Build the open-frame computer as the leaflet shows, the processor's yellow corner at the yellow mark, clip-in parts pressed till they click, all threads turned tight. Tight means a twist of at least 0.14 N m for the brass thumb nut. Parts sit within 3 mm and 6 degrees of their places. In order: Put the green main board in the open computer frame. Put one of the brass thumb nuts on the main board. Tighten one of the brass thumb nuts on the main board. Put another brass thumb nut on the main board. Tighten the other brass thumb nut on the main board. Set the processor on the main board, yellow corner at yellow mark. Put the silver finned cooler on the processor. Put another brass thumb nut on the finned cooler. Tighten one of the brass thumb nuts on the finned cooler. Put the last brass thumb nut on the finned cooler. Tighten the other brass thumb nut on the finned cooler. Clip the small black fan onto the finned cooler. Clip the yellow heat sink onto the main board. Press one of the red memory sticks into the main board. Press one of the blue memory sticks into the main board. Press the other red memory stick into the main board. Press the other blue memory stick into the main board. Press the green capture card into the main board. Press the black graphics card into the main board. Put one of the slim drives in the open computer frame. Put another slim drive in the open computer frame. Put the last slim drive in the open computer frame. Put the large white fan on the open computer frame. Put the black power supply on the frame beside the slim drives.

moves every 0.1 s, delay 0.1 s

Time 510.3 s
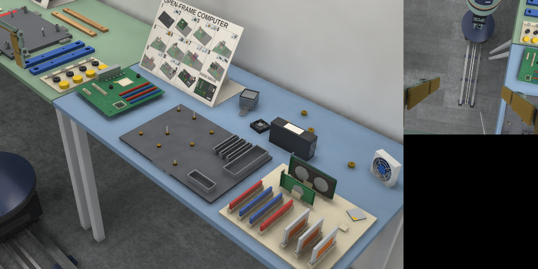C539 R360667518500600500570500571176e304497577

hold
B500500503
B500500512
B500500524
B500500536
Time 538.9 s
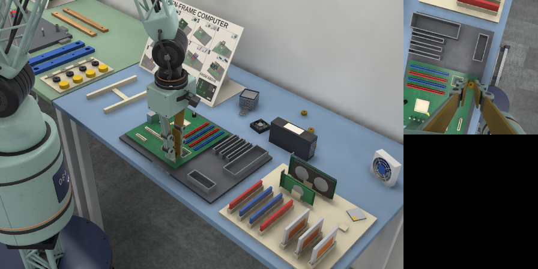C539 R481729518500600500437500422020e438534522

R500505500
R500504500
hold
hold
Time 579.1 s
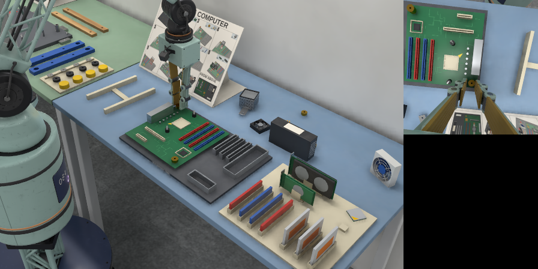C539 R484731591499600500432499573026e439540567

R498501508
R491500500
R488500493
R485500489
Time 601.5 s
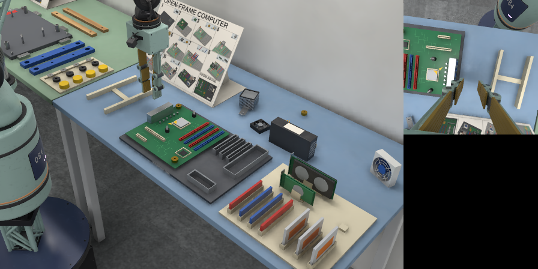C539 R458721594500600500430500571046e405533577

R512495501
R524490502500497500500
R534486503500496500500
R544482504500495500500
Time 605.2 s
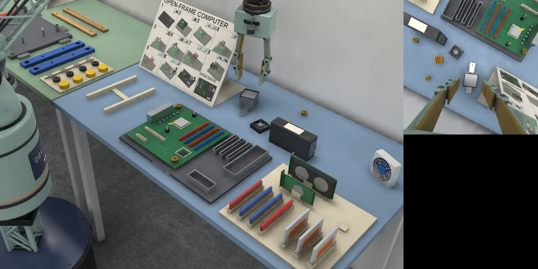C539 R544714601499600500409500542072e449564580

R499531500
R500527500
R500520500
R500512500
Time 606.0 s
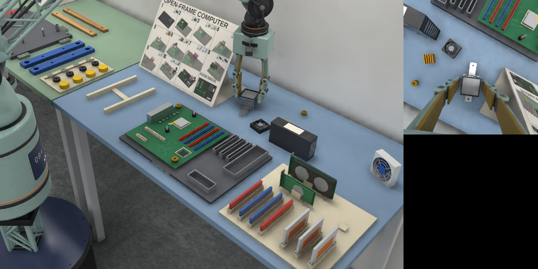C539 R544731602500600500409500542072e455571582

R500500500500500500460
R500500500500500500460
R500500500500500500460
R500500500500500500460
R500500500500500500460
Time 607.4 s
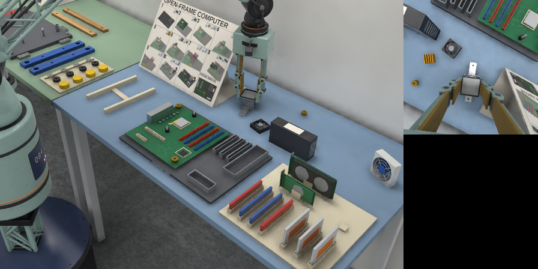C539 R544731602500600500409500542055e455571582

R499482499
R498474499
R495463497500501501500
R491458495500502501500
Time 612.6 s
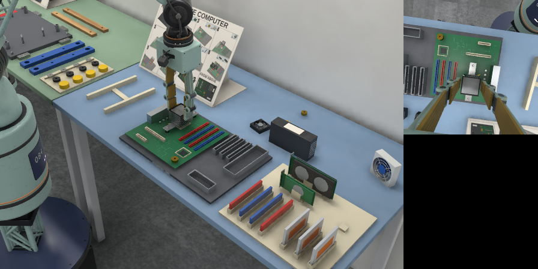C539 R484722566500600500429500571066e420539561

R506475499
R513478497500500501470
R525484494
R536491491
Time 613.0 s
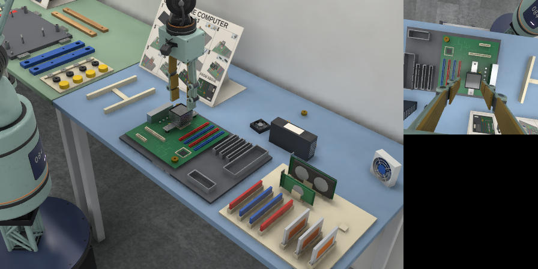C539 R487712565500600500429500571066e414535561

R546498489500501500500
R551502488
R554503488500501499500
R554503487
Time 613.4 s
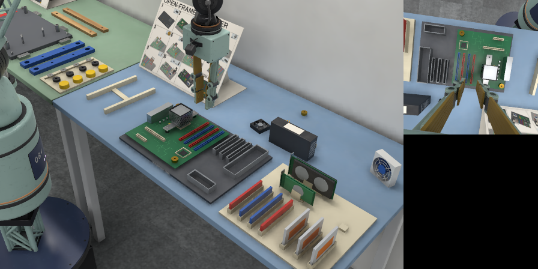C539 R506711561499600500430499571036e423541558

R554503486499501498500
R555504487499501498500
R554504488
R554503487500501498500
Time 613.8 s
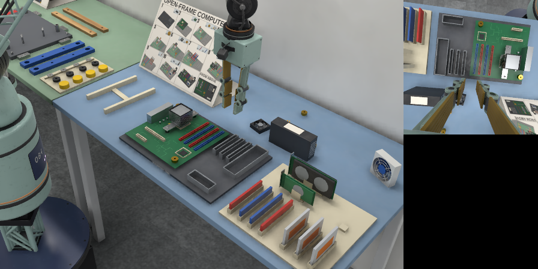C539 R529711556498600500431498572036e437551556

R554503487
R554503487500502497500
R554504488
R554504487499501497500
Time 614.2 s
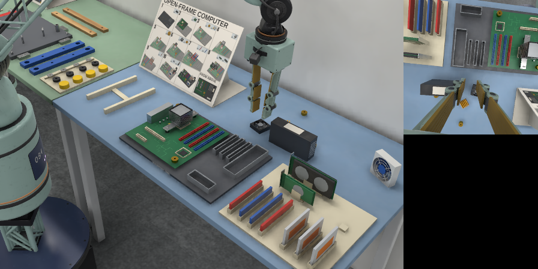C539 R554712550498600501432498574036e454567552

R555504487
R554503487499501498500
R554504487
R551507488500501497500
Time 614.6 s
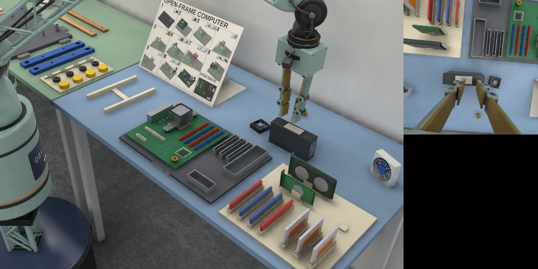C539 R573713546497600500433498574036e465579550

R543512490500501497500
R534517492
R522522496
R511523498
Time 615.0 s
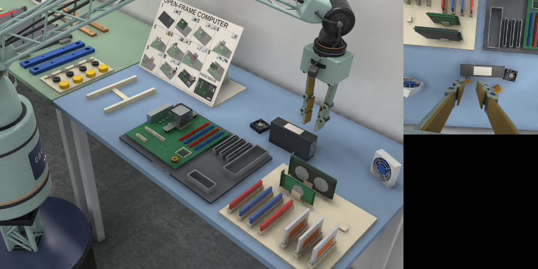C539 R589718542498600501434498575036e477598548

R504518499
R501512500
R500506500
hold
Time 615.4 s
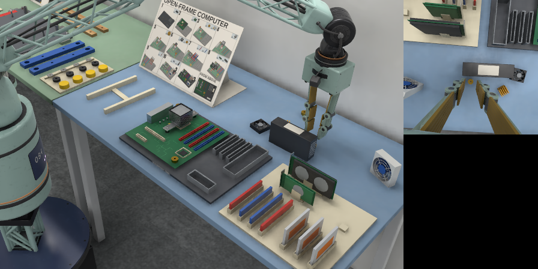C539 R591724542499600500434499575036e480603547

hold
hold
hold
hold
hold
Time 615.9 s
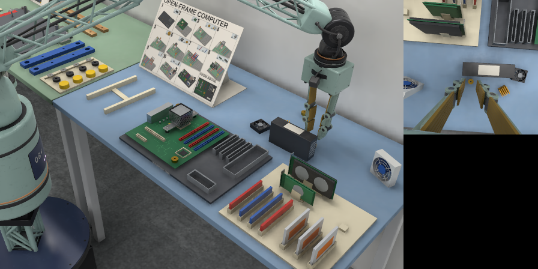C539 R591725542500600500434500575036e480602547

R499502500
R499504500
R499509500
R500515500
R500521500
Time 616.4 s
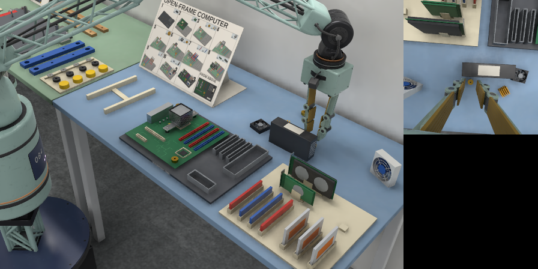C539 R591726542500600500434500575036e480602547

R500523500
R500519500
R500514500
R499509500
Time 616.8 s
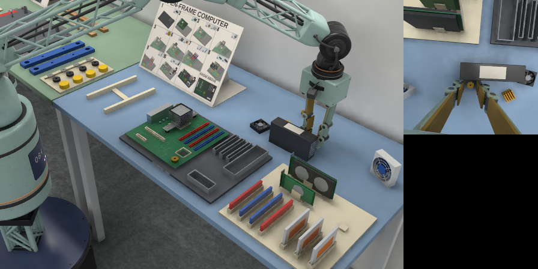C539 R591735542499600500434499575036e482606547

R499506500
R500502500
hold
R500500500500501500464
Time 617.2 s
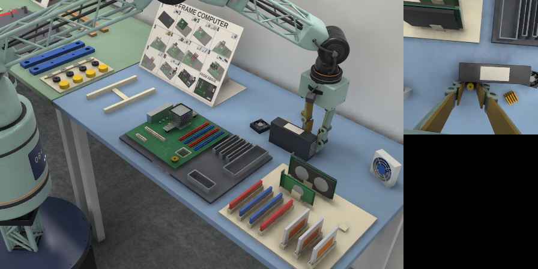C539 R591738542500600500434500575036e482607547

R500500500
hold
hold
hold
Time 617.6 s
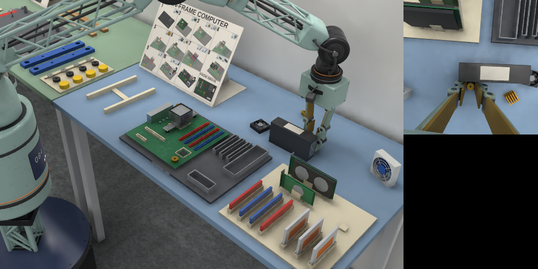C539 R591738542500600500434500576020e482607547

hold
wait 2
R500497500
R500492500
R500483500
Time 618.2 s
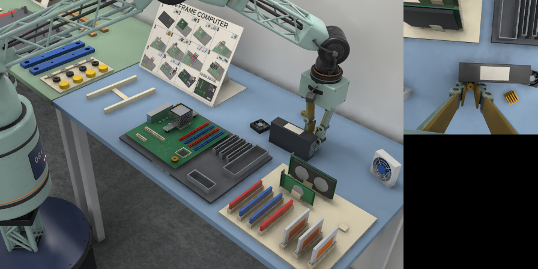C539 R591737542500600500434500576020e482607547

R500476500
R500469500
R499466501500499500500
R495467501
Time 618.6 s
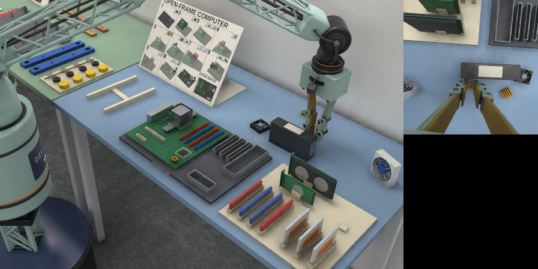C539 R591728542500600500434500576020e480603547

R490469502500497501500
R478474503500494501500
R466481505500491501500
R453488506500489500500
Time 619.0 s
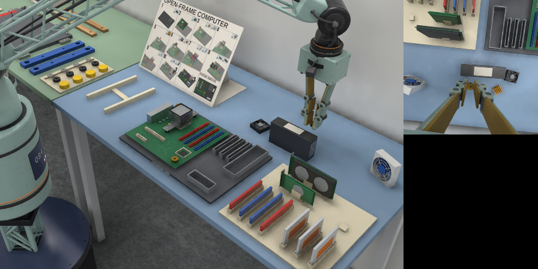C539 R586716542500600500431500572020e474593548

R447492507500487501500
R443494508500486502500
R443494508500485503500
R442495508500485503500
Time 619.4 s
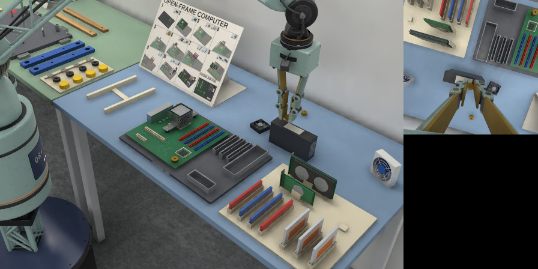C539 R565712545503600500419502559020e459572550

R443496507500486503500
R443496507500486503500
R443496507500486503500
R443495508500486503500
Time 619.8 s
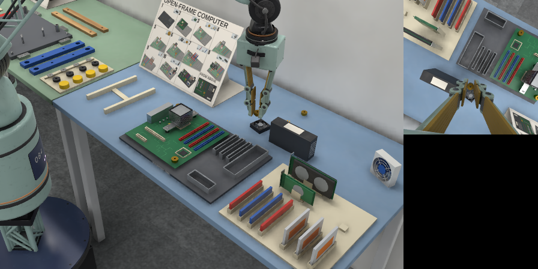C539 R541711548502600500408502540020e444556552

R444495508500485503500
R444496508500485503500
R443496508500486503500
R443496508501486503500
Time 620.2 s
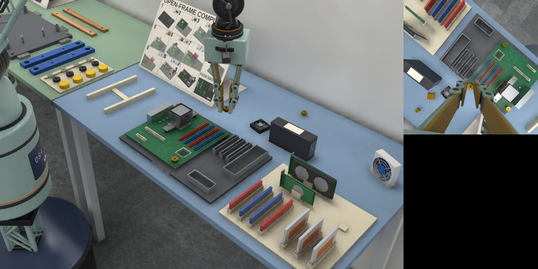C539 R518709552502600499402502520020e429544553

R443496507501486503500
R444496507500485503500
R445497507500486503500
R450502507500487503500
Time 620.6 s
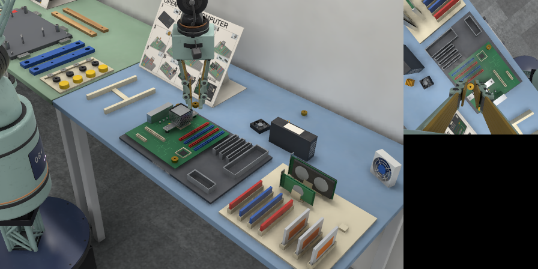C539 R491707555502600500400502496020e409533555

R456508506500489503500
R469518505500492502500
R481526503501495502500
R492530501
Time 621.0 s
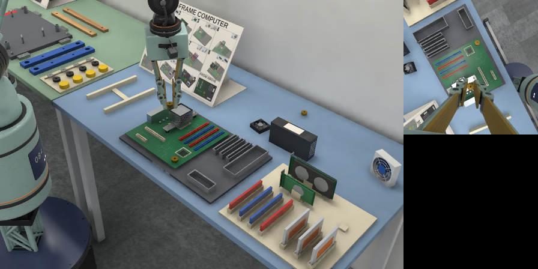C539 R475710557502600499401502483020e404531556

R498528500
R500520500500500500500
R500513500
hold
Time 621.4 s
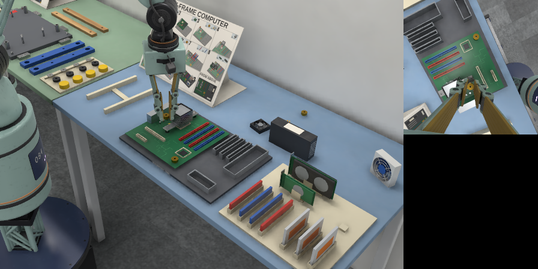C539 R473722558499600500402499481020e414535556

R500501500
hold
hold
hold
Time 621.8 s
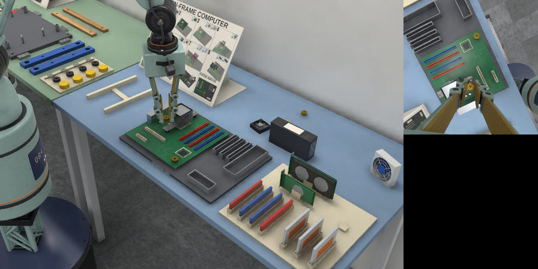C539 R473723558500600500402500481020e415536556

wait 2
R501501497
R501502494
R502503492
R502504492499500500500
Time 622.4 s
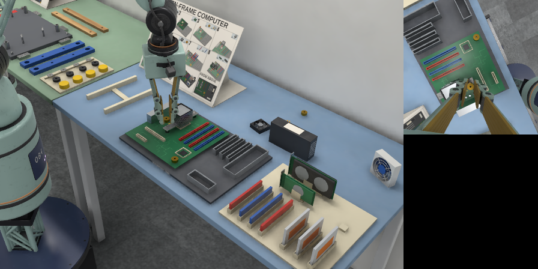C539 R473724556500600500402500481020e415536556

R501506495
R500506498
R500505500
R500504500
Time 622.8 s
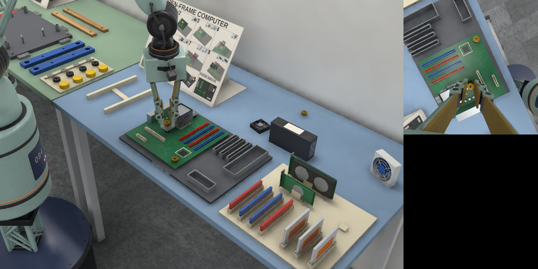C539 R474726554500600500402500481020e417537555

hold
hold
hold
hold
R500502500
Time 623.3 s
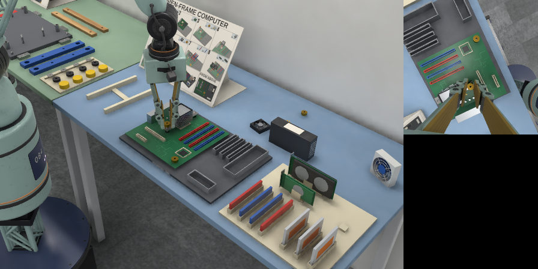C539 R474727554500600499402500481020e418538555

R500503500500503500500
R499503500500517500500
R499501500500533500500
R498501500500541500500
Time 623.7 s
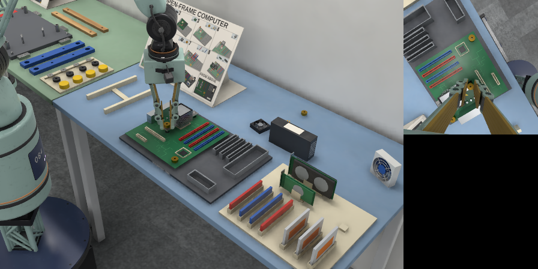C539 R473727554500600499400500497020e419538555

R498501500500543500500
R498501501500543500500
R498501501500542500500
R499501501500530500500
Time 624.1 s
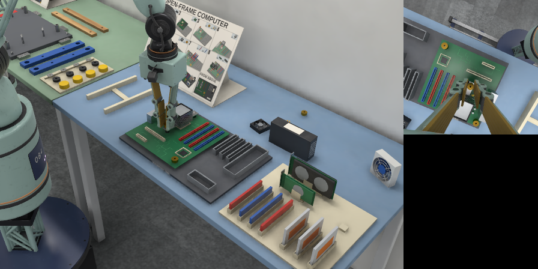C539 R472727555500600499421500562020e418538555

R500501500500514500500
hold
hold
R500501500500499500510
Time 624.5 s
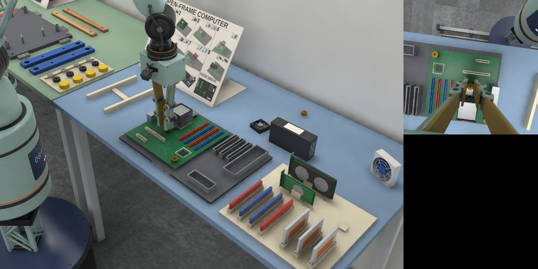C539 R472727555500600500430500571020e418538555

R500501500500499500506
R500501500500500500500
hold
hold
